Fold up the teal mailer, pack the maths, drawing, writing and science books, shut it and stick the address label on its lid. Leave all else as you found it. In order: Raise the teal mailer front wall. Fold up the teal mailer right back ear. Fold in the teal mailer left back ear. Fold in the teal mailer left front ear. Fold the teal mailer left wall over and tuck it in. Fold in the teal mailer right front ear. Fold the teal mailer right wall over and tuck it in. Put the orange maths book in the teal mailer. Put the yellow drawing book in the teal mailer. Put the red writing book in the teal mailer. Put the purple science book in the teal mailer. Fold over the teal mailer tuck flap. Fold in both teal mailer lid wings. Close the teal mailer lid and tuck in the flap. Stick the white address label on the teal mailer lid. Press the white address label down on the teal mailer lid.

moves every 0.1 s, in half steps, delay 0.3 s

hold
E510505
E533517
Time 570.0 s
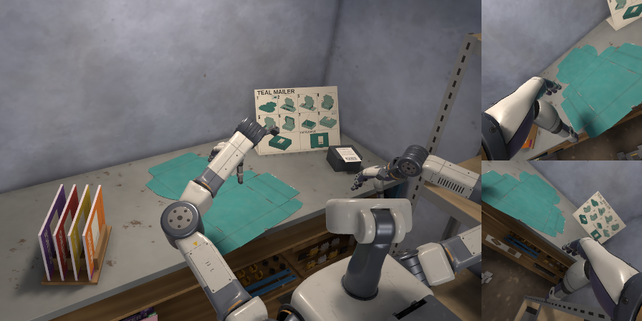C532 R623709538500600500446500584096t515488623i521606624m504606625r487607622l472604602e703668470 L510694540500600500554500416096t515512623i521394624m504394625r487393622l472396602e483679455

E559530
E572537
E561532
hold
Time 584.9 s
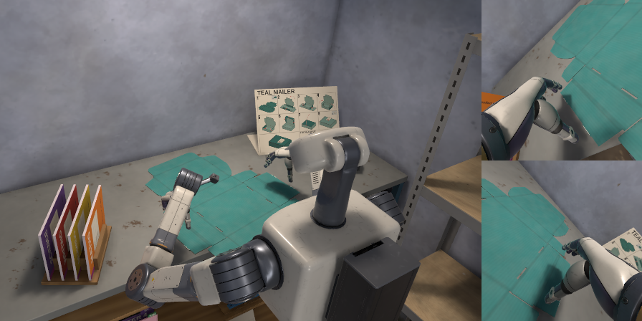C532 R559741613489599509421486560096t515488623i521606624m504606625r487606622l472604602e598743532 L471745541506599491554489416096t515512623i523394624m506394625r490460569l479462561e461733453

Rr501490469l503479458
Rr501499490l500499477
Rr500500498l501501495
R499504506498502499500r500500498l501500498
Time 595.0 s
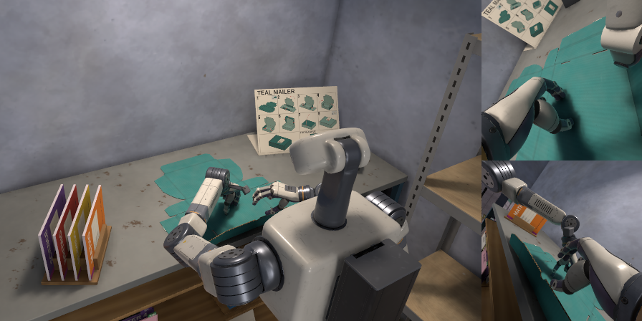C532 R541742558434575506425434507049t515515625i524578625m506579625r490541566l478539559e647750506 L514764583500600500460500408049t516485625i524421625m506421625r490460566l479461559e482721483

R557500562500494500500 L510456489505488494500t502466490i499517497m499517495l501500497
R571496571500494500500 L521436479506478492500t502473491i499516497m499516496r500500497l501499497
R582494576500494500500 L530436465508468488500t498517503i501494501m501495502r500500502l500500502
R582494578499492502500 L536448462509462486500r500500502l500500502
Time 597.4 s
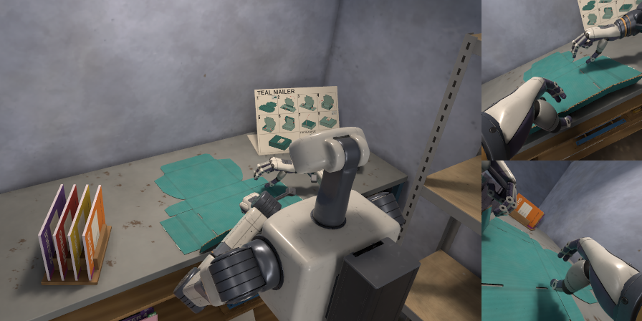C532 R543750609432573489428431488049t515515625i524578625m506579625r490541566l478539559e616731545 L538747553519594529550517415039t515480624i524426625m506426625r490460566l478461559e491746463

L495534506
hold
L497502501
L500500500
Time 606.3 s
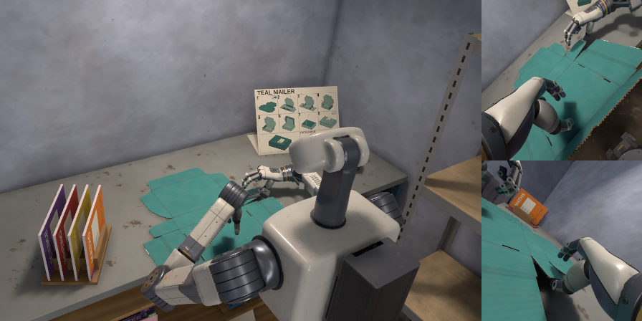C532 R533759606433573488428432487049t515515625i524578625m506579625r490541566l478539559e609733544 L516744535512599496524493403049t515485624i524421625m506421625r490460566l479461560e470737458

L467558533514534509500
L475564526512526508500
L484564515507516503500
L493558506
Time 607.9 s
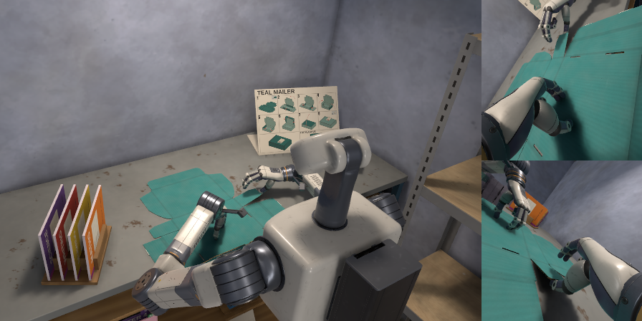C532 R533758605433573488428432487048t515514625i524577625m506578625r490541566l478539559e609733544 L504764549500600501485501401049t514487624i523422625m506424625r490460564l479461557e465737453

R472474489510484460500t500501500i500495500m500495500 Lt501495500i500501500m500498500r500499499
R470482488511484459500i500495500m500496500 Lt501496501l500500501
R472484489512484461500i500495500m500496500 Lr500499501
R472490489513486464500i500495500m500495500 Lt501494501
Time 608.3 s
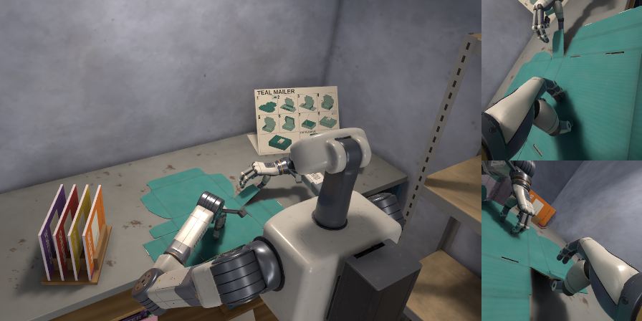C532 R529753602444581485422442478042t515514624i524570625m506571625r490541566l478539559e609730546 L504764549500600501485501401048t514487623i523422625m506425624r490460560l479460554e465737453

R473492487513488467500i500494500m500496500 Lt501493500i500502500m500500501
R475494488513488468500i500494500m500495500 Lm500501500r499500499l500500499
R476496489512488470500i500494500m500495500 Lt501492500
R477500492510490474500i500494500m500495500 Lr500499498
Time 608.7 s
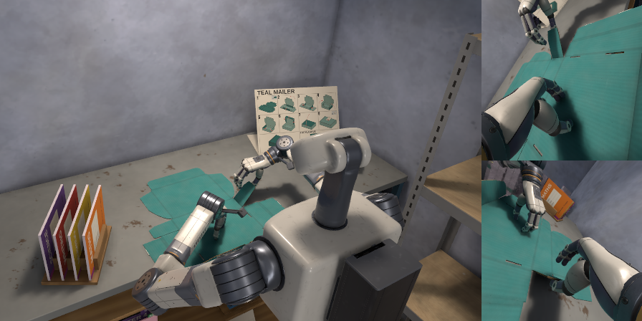C532 R525750599468594488412466466036t515514624i524564626m506565625r490541566l478539559e605722551 L504764549500600501485501401049t514487624i523422625m506424624r490459561l479460555e465737453

R480502495510492478500i500494500m500495500 Lt501493501
R484504497508492482500i500494500m500495500
R487504499508494484500m500495500
R491504500505496489500m500495500
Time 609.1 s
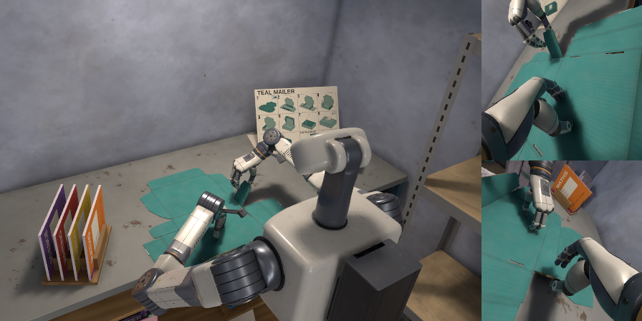C532 R521748596488599495411487457029t515514624i524557626m506559625r490541566l478539559e599717553 L504764549500600501485501401049t514487623i523422625m506424624r490459560l478460554e465737453

R496504505t500507500i499497499m500500499
R504502497502500501500t501515499i498494498m500497498r500500498l500501499 Lm500499500
R514496484507500503500t501523496i497490496m500494496r500500497l501500497
R522494468513500506500t502525493i497489495m499491495r500500497l501501497 Lt501494500r500500501
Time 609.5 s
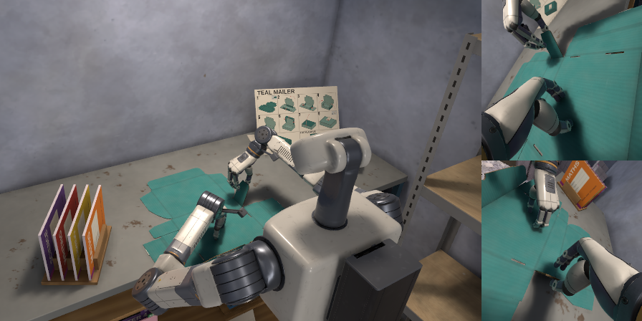C532 R520748594499600500412499453023t515514624i524551626m506553625r490541566l478539559e596715554 L504764549500600501485501401049t514487624i523422625m506424624r490458559l478460554e465736453

R525494461514502507500r500500497
R521498459512506508500t502517495i497490495m499492498r500500497l501501498 Lt501493500
R515502463510512507500i497489495r500500497l500500498 Lm500500501
R509506467509516504500t504518494m501492497r500500497l500500498e553524485 Li500502501r500500499
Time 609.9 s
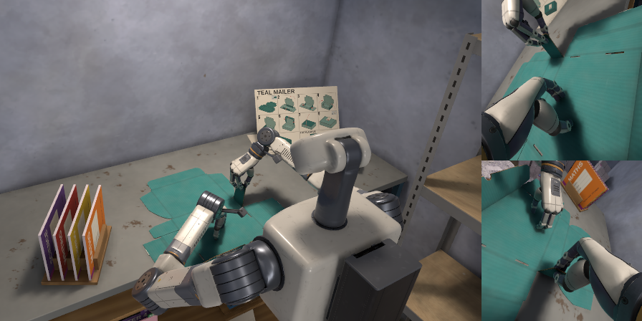C532 R522747591497600506412500453000t515531622i522544623m506547621r490541563l479539557e602719553 L504764549500600500485500401049t514487624i523422625m506424624r490458559l478460554e465736453

R506508469507518503500t506521493i497492496m502490496l500500498
R505510471505518503500t507522493r500501497l500501498
R501512474505518503500m501490495l500501498 Lt501493500
R500514476506520501500 Lt501494501i500501500m500499500r500500501
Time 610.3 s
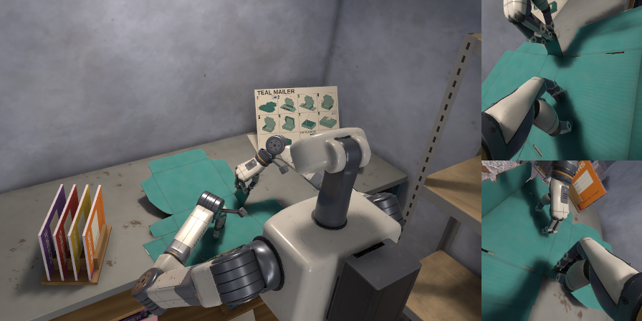C532 R526747584493599515409500459000t512531623i521542623m503546623r490541560l479540554e614725550 L504764549500600501485501401049t514487623i523422625m506424624r490458560l479460554e465737453

R498516475506520501500t508522493m499489494r499501499l500501499 Lt501495501m500498500r500501502l500500501
R498518477505520503500 Lt501496501i501500500l500500502
R497518479505520503500 Lr500501502
R496520480506520501500t510522492m498489493r500501499 Lt501495500
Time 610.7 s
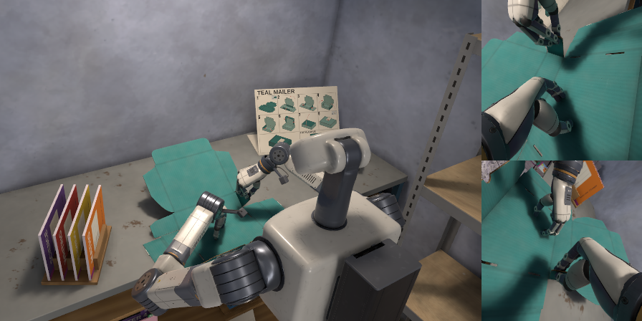C532 R526748578493597521405500470000t511531623i521542622m506545624r490541557l478541552e620728547 L504764549500600501485501401049t514487623i523423625m506424625r490458559l479460554e465737453

R496522480507520499500 Lt501494500i500501500
R495524482507518499500 Lm501500500
R494524484506518501500t511522492i499494497m498488492 Lr499499499l501500499
R493524486506520501500 Lt501493500
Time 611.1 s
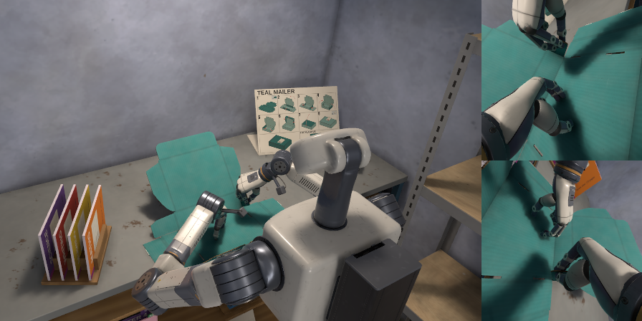C532 R526750574495596528402500483000t511531623i521541622m506545624r490542556l478542551e624732543 L504764549500600501485501401050t514487624i524422625m506423625r490459562l478460556e465737453

R492526485504520500500 Lm500501500
R491528487505520498500 L498544495r500500499l500500499
R492532489504516500500t512523492i501495498 L498538495t501493501
R494534495503512499500 L497530496r500500499e498504486
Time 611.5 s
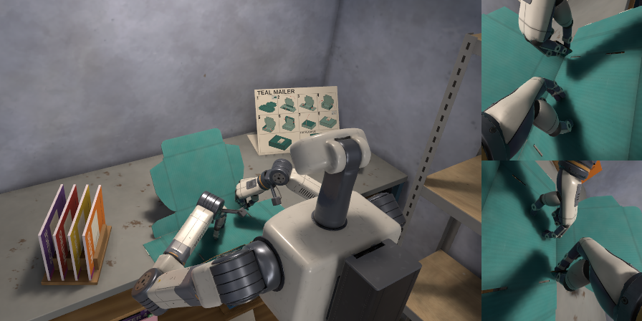C532 R526753571497594533400500493000t511531623i519542622m506545624r490543556l478542551e625735540 L504764549500600501485501401050t514487623i524422625m507423624r490459562l479460556e465737453

R496538498501508498500 L497524496i500502500
R498534504 L497522496
Lt501496500m500499500
L498522499i500501500
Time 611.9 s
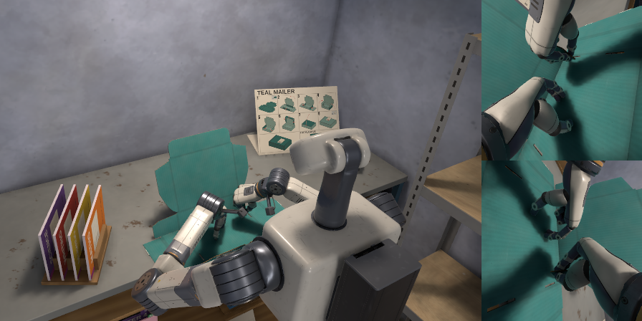C532 R525757568501593538400499505000t512531623i521542622m506545623r490543556l478542551e624739537 L504764549500600501485501401048t514486624i524421625m506424624r490459560l478460555e464737453

Lt500499500r500500501l501500501
Lm500499501r500500502
R502514510 Li500499501l500501502
R502520505t510523491m499488492 Lt500499501r500500502l500501502
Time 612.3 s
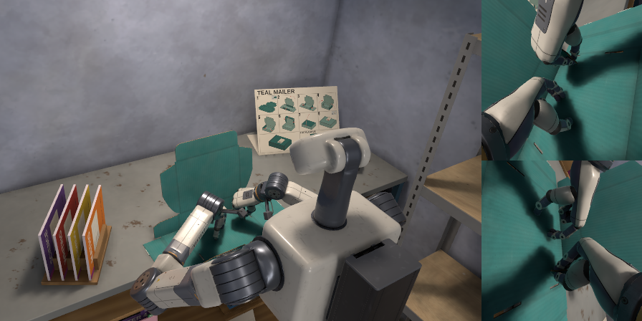C532 R524760567502592538400499506000t514531624i521542623m506545623r490543556l478542551e624740536 L504764548500600501485501401046t515484624i524423625m507423624r490459561l479460555e464736453

R504528500
R506532496 Li500499500r500500502
R507530494 Lm500499500l500500501
R504524497
L498522499t500499500
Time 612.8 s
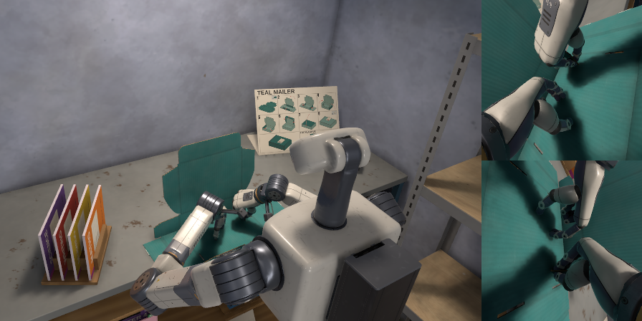C532 R525761567502592539400500507000t514530623i521542623m505544622r490543556l478542551e624740535 L504764548500600501485501401046t515484624i524423625m506423625r490459563l478461557e464736452

hold
hold
R500516500t511534484i497490495m498484490 L499498506t500502501i500496501m500496501
R500518500t512539480i496488493m498482488 L497474507t500512502i500487502m500486502r500501501l501500501
R500520500t512540479m497481487 L483448499504496500500t500523500i500477501m500476501
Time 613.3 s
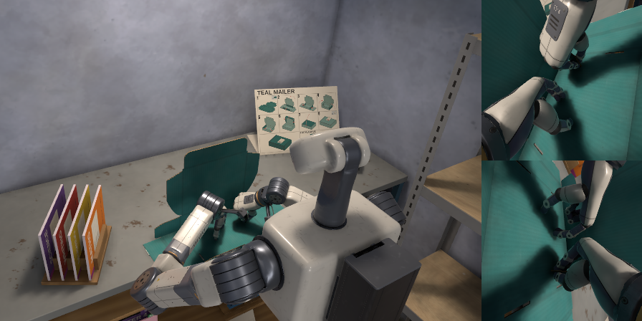C532 R526763566502592539400499506000t514530623i521542623m505544622r490543556l478542551e626741534 L504764548500600501485501401047t515485624i524423625m506423625r490459564l478461558e464736453

R503522499t512541479 L464436479507492499500t500523497i500478498m500476499r500500502l501500501
R501524498 L438448453509488500500i500485497r500500501l500500501
R500524500 L420464436509484500500
L410474424511482501500
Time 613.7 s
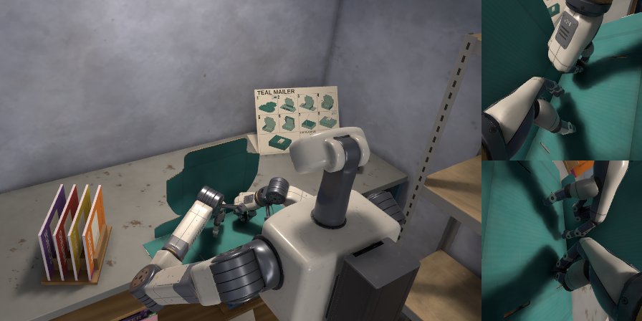C532 R526763566502592539400499506000t514530623i522541622m506543622r490543556l478542551e626741534 L503760549500600501486501401073t515497626i524409627m507409627r490460565l479461559e463735454

Rt506539481i495487492m498485491 L410476423512484499500
L408478417510484498500
R502524501 L408478419509482500500
L406482441509480500500
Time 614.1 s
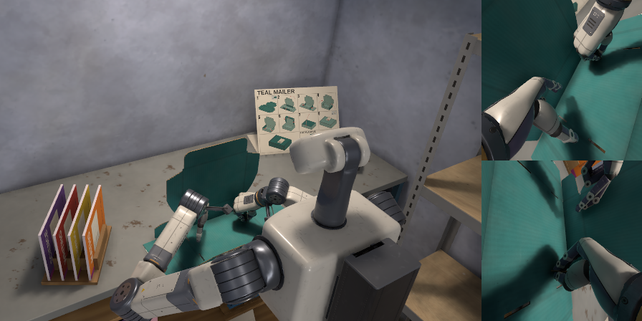C532 R525763566502592539400499506000t514530623i522541622m506543622r490543556l478542551e626741534 L487750536499600509497509400096t515512623i524394624m507394625r490460566l479461560e454733440

L404486475509480500500
L414498528504480500500
L429512566500482500500e501502549
L456540570500488500500e510514553
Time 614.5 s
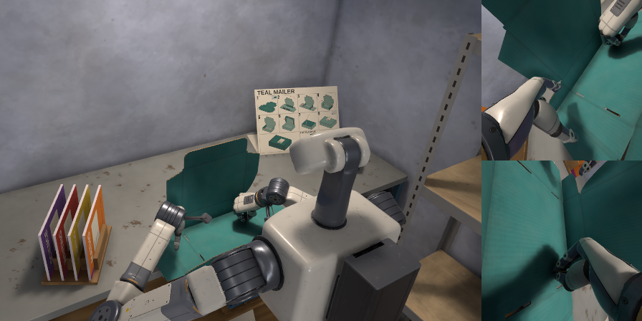C532 R526764566502592539400499507000t512531623i521541622m506543622r490543556l478542551e626741534 L469745522498599516510516402096t515512622i524394624m507394625r490460566l479461560e447728418

Rt509539481m498484490 L476562542499492502500
L497570496
L513558464
L526536444
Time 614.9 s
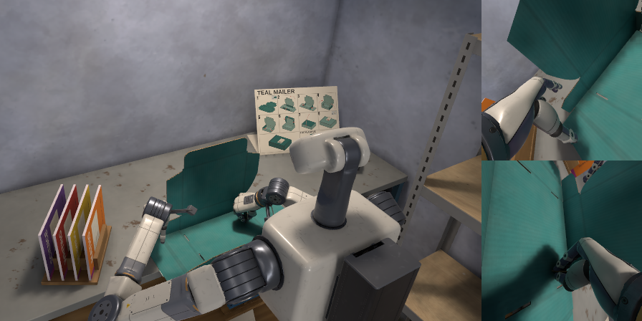C532 R526764566502592539400499507000t512531623i521541622m506543622r490543556l478542551e626741534 L456749532497598517520517404096t515512622i524394624m507394625r490460566l479461560e446728421

R502522501 L540516444
R502516501 L552506451
R502508501 L559504464i500502501
R501504503 L563502479
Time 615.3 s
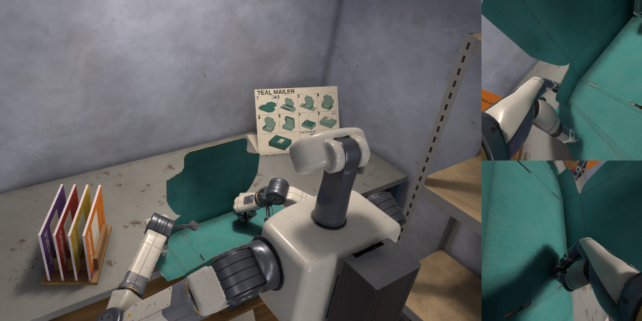C532 R526764566502592539400499507000t512531623i521541622m506543622r490543556l478542551e626741534 L459758524496598517521518404096t515512622i524393624m507394625r490460566l479461560e449731415

R501502503t507538481 L564502490
R501502503 L559500501
L548500507
R499512502 L533500509
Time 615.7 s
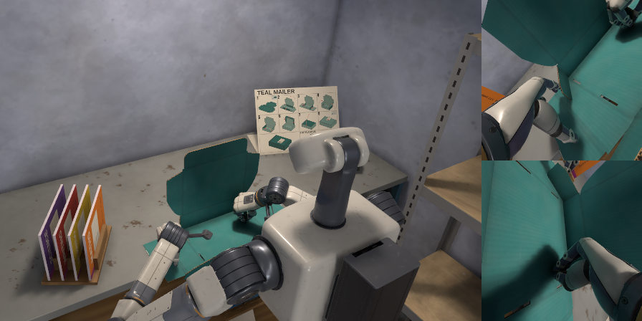C532 R526763566502592538400500506000t513531623i522541622m506544623r490543556l478542551e626741534 L471759518496598517521518404096t515512622i523394624m507394625r490460566l479461560e451733409

R499518502 L523502508
R502524501 L513502506i501500500
R503524504
R503524504 Li503498499
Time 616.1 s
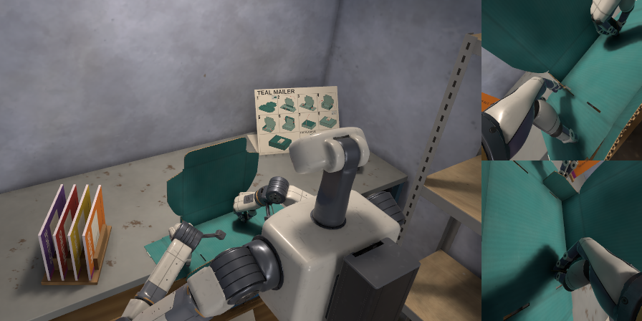C532 R525763566502592538400500507000t513531623i522541622m506544623r490543556l478542551e626741534 L479759518496598517521517404096t515512622i523395625m507394625r490460566l479461560e454737413

L501500503
L489490499i504498499
L478476494i504497499
L474454494
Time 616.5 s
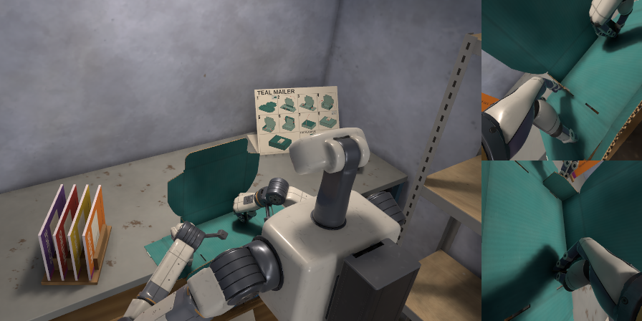C532 R525763566502592539400499507000t512531623i521541622m506543622r490543556l478542551e626741534 L480759519495598517522518404096t515512622i522396625m507394625r490460566l479461560e455738414

L481446498i499500500
L488458501
hold
hold
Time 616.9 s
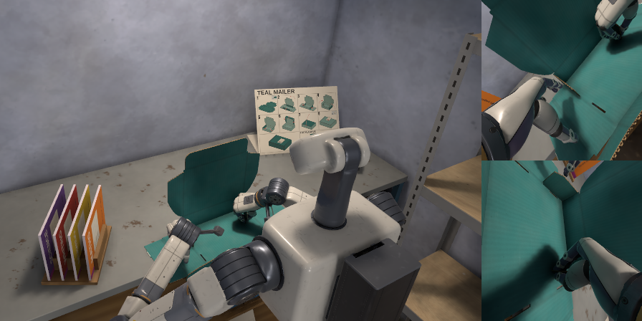C532 R525763566502592539400499507000t512531623i521541622m506543622r490543556l478542551e626741534 L477754517496598517521518404096t515512622i526393624m507394625r490460566l479461560e453736413

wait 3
L497504505
L497504507
hold
L500502504
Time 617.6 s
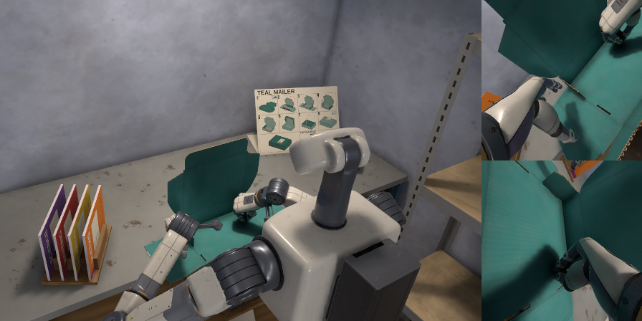C532 R525763566502592539400499507000t512531623i521541622m506543622r490543556l478542551e626741534 L476749517496598517521518404096t515512622i524394624m507394625r490460566l479461560e451733414

hold
hold
hold
hold
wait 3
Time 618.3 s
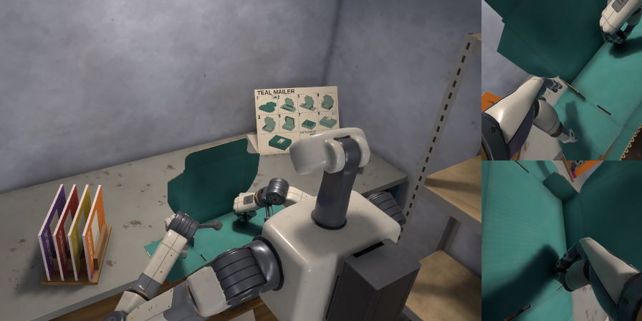C532 R525763566502592539400499507000t512531623i521541622m506543622r490543556l478542551e626741534 L476749518496598517521518404096t515512622i524394624m507394625r490460566l479461560e451734414

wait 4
L496494489500510500500
L494486475500518500500
L491478458500528500500
L492474447498536499500
L494476442498542499500
L500482438498542499500
L509498438498542499500
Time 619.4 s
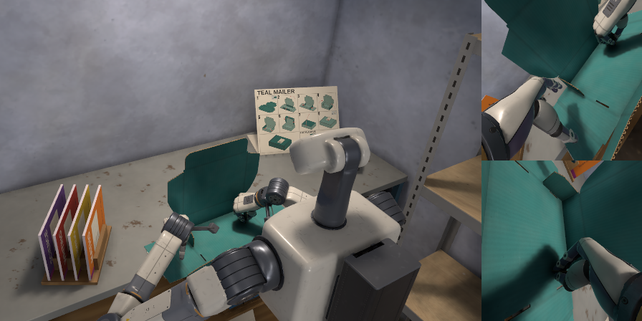C532 R525763566502592539400499507000t512531623i521541622m506543622r490543556l478542551e626741534 L475747513497598518511518402096t515512622i524394624m507394625r490460566l479461560e448729408

L518510438498542499500
L524518439496544498500
L526522439496544498500
L526524439496542498500
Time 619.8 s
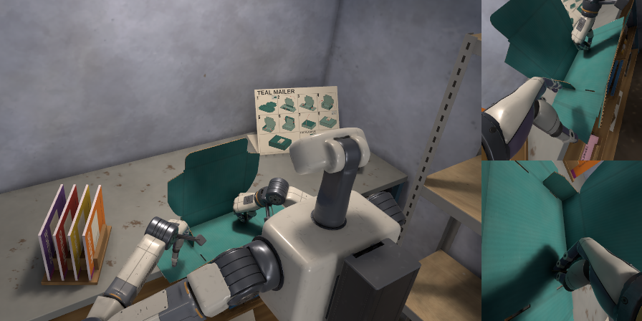C532 R525763566502592539400499507000t512531623i521541622m506543622r490543556l478542551e626741534 L475743501502599517483517403096t515512622i524394624m507394625r490460566l479461560e442714393

L528526440497542501500
L527532442497540501500
L524544449497536501500
L513562468496524498500
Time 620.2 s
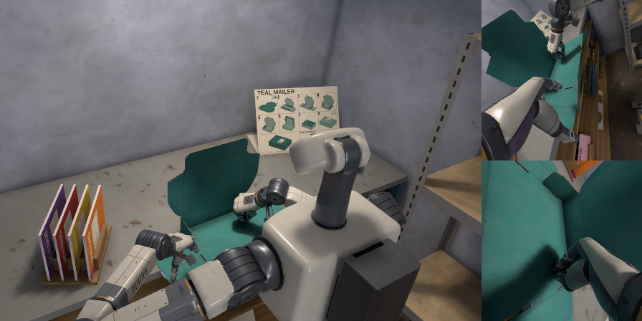C532 R525763566502592539400499507000t512531623i521541622m506543622r490543556l478542551e626741534 L481747488506599514456515412096t515512622i524394624m507394625r490460566l479461560e441701383

L499568493
L474546523501498498500
L452512546503488499500
L454486565505480498500
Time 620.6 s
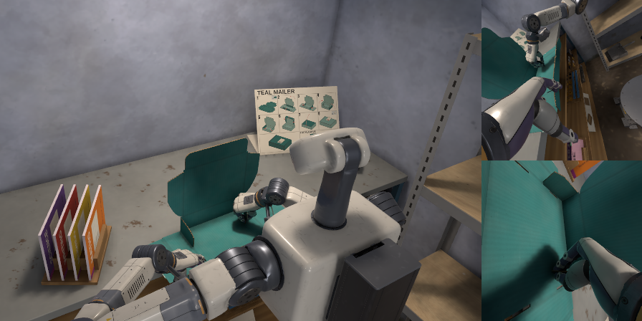C532 R525763566502592539400499507000t512531623i521541622m506543622r490543556l478542551e626741534 L485754478508599511437514424096t515512622i524394624m507394625r490460566l479461560e442696379

L474476574507472494500
L503478579507468494500m499500500
L524482580507468494500
L547490575508474497500
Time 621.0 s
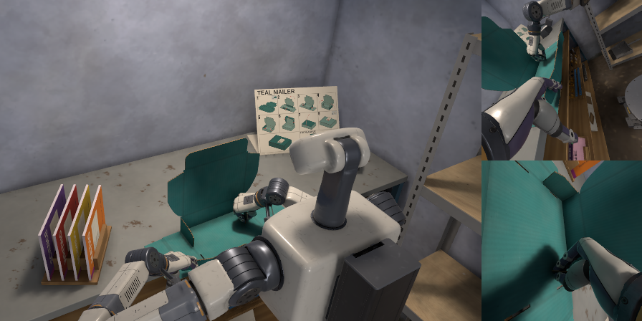C532 R525763566502592539400499507000t512531623i521541622m506543622r490543556l478542551e626741534 L479759484509599513441516421096t515512622i524394624m507394625r490460566l479461560e442703382

L560494566507478499500
L575502553m500499500
L583508539503494499500
L587516517
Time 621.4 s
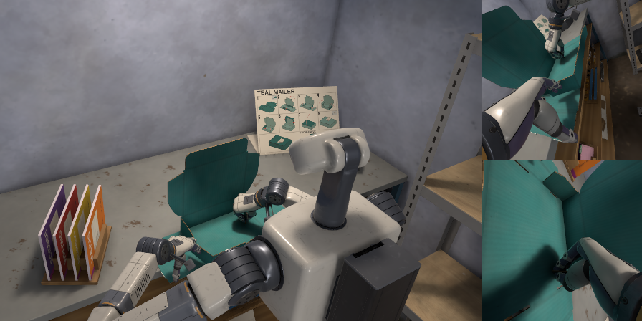C532 R525763566502592539400499507000t512531623i521541622m506543622r490543556l478542551e626741534 L482755499510598520459522412096t515512622i524394624m506394625r490460566l479461560e444716391

L584522495
L568522483i500499500
L546518482
L509504495
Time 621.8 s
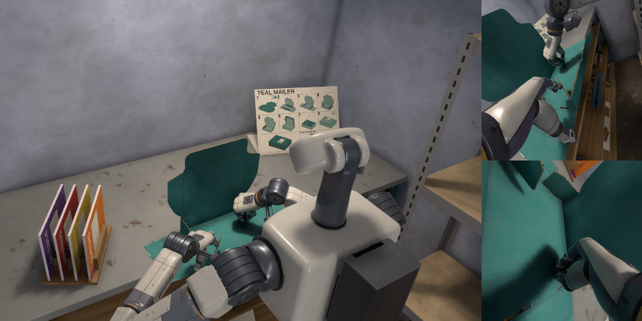C532 R525764566502592539400499507000t512531623i521541622m506543622r490543556l478542551e626741534 L498756507509597523464524410096t515512622i524395624m506393625r490460566l479461560e450731401

L477484511i501501500
L450462523i501502500
L441446523
L442434510497504501500i500500501
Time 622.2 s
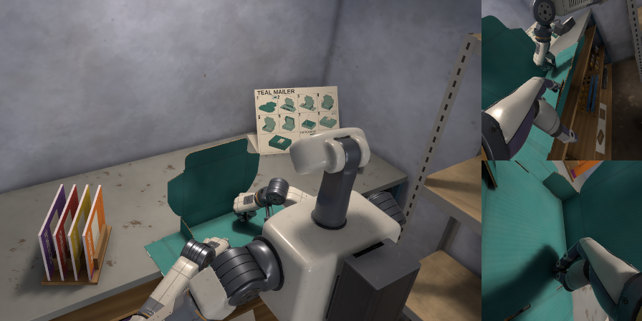C532 R525763566502592539400499507000t512531623i521541622m506543622r490543556l478542551e626741534 L508759503509597523464525410096t515512622i523393624m506393625r490460566l479461560e455736401

L458434491495510502500
L490458469492522503500i500499500
L518490451489532506500
L538514443488538507500
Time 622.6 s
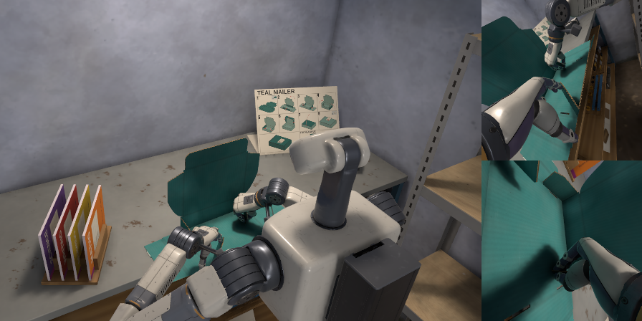C532 R525763566502592539400499507000t512531623i521541622m506543622r490543556l478542551e626741534 L497749506509597522463524410096t515512622i524395624m506393625r490460566l479461560e448728403

L541522442488538507500
L534540452489532506500
L522556468491522505500
L502560496495512502500
